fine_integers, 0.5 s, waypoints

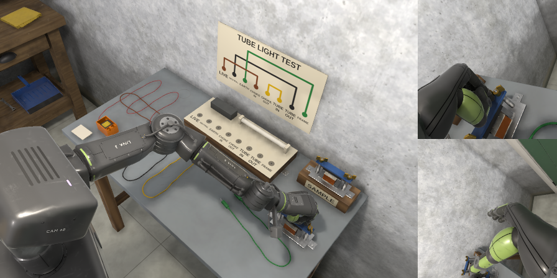R 430 -390 376, 75 66 -7, 60 -72 -35, 96, tips 15 -12 123, 21 106 124, 4 106 125, -13 107 122, -28 104 102. L 650 -30 81, 30 -12 -95, -88 35 -32, 0, tips 21 -44 80, 18 -43 123, 6 -44 75, -10 -40 66, -22 -39 60. Base. Camera 137 -351 1048, 32 58 -75, 88 -48 1
43034,-39036,37560,-18666,-3396,-15161,9600,1496,-1205,12306,2110,10565,12424,396,10633,12532,-1254,10668,12163,-2815,10436,10223,64972,-3033,8144,-16473,24240,-3951,0,2130,-4402,8021,1800,-4320,12279,644,-4378,7481,-1022,-4044,6628,-2197,-3871,5975,0,0,0

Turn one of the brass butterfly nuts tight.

43139,-39114,37480,-18661,-3393,-15163,9600,1492,-1201,12307,2112,10562,12425,393,10631,12533,-1256,10666,12164,-2816,10434,10224,64826,-6210,8074,-16463,24217,-3950,0,2130,-4413,8001,1682,-4737,12402,646,-4378,7472,-1022,-4054,6627,-2186,-3873,5967,26,24,2
